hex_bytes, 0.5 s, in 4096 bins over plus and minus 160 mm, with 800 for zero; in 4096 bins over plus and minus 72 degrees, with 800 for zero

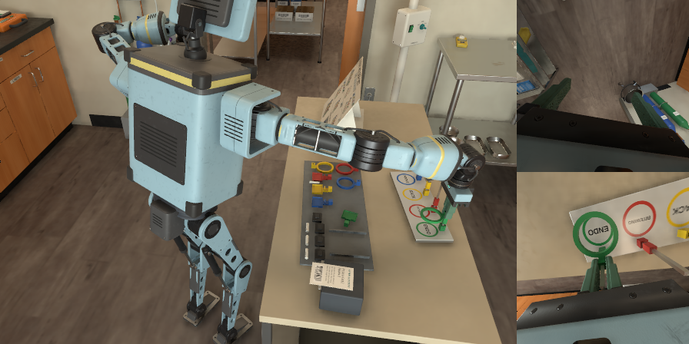R 586 905 972, -1 100 0, 3 0 100, 13. L -327 747 1729, -12 97 20, -80 -21 56, 110. Base. Camera 992, -1 60 80, 100 1 0

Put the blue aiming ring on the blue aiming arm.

8018047D4800800800BD4800800800800800800000800800800
